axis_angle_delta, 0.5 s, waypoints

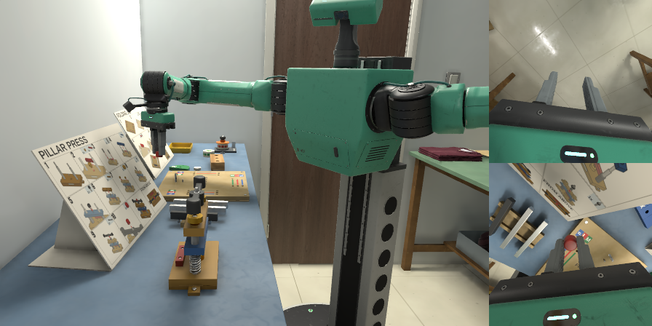R 531 -301 182, 0 0 -100, 30 -95 0, 21. L 263 800 252, -1 0 -100, -96 -26 1, 42. Base. Camera 923 797 431, -53 -81 -24, -84 54 2

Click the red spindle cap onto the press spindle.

right position: 2.7 18.2 3.4; gripper: 0.0
left position: 0.0 -0.1 0.1
base: 0.0 0.0 0.0
